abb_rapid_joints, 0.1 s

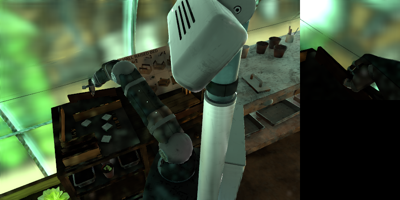R joints 38 55 69 7 17, 683 -456 125, 29 0 -96, 60 -78 18, 7, tips 17 33 124, 23 58 124, 6 53 125. Torso joints 679. Base. Camera -52 486 908, 28 -74 -62, -95 -28 -10
MoveAbsJ [38.0,54.7,69.5,6.7,17.4], vmax, fine, tool0;
g_MoveTo 7.3;
Set_thumb [16.6,33.3,123.6];
Set_index [22.7,58.2,123.9];
Set_middle [5.9,52.9,124.8];
Set_torso [678.6];
Set_base [0.0,0.0,0.0];

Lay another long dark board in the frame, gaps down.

MoveAbsJ [39.0,47.6,75.1,9.4,18.2], vmax, fine, tool0;
g_MoveTo 0.0;
Set_thumb [15.0,47.4,118.7];
Set_index [22.2,54.3,122.3];
Set_middle [5.4,43.2,120.4];
